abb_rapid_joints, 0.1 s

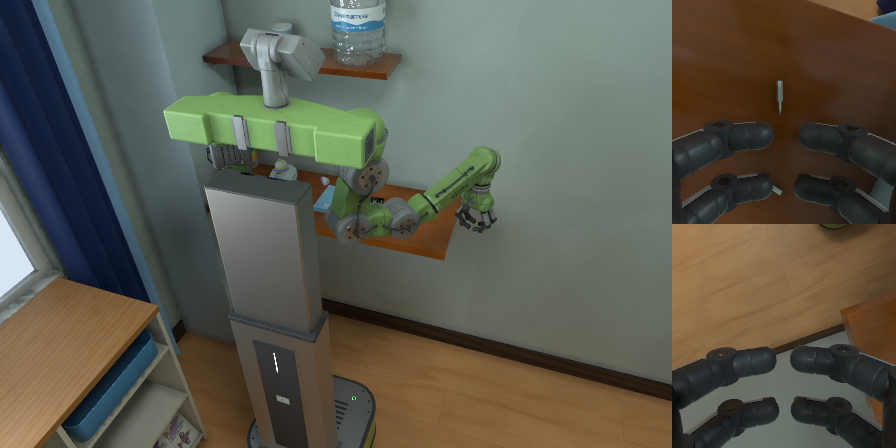R joints 45 -16 78 56 105 165 -10, 369 -485 1079, 0 0 -100, 34 94 0, 8, tips 18 -12 130, 18 12 130, -18 12 131, -18 -11 131. L joints 37 18 34 46 138 123 26, 493 507 950, 0 0 -100, -26 97 0, 14, tips 18 15 131, 18 -15 130, -18 -15 130, -18 15 130. Torso joints 838. Base. Camera -962 -558 2093, 73 31 -61, 36 -93 -4
T_ROB_R: MoveAbsJ [45.1,-15.8,78.4,55.9,104.8,165.0,-10.4], vmax, fine, tool0;
T_ROB_R: g_MoveTo 7.6;
T_ROB_R: Set_thumb [18.4,-11.7,130.2];
T_ROB_R: Set_index [18.4,11.8,130.4];
T_ROB_R: Set_middle [-18.4,11.7,130.6];
T_ROB_R: Set_ring [-18.4,-11.4,130.6];
T_ROB_L: MoveAbsJ [37.0,18.0,34.4,46.5,137.7,122.6,25.7], vmax, fine, tool0;
T_ROB_L: g_MoveTo 13.9;
T_ROB_L: Set_thumb [18.4,15.4,130.7];
T_ROB_L: Set_index [18.4,-14.5,130.2];
T_ROB_L: Set_middle [-18.4,-14.5,130.2];
T_ROB_L: Set_ring [-18.4,14.5,130.2];
Set_torso [838.4];
Set_base [0.0,0.0,0.0];

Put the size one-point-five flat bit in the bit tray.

T_ROB_R: MoveAbsJ [45.1,-15.9,78.5,55.9,104.8,165.0,-10.4], vmax, fine, tool0;
T_ROB_R: g_MoveTo 7.3;
T_ROB_R: Set_thumb [18.4,-11.0,130.2];
T_ROB_R: Set_index [18.4,11.5,130.4];
T_ROB_R: Set_middle [-18.4,11.9,130.7];
T_ROB_R: Set_ring [-18.4,-11.7,130.8];
T_ROB_L: MoveAbsJ [37.1,16.7,34.4,47.4,138.0,122.1,26.4], vmax, fine, tool0;
T_ROB_L: g_MoveTo 14.0;
T_ROB_L: Set_thumb [18.4,15.7,130.0];
T_ROB_L: Set_index [18.4,-14.7,130.3];
T_ROB_L: Set_middle [-18.4,-14.7,130.3];
T_ROB_L: Set_ring [-18.4,14.8,130.3];
Set_base [0.1,0.0,0.0];
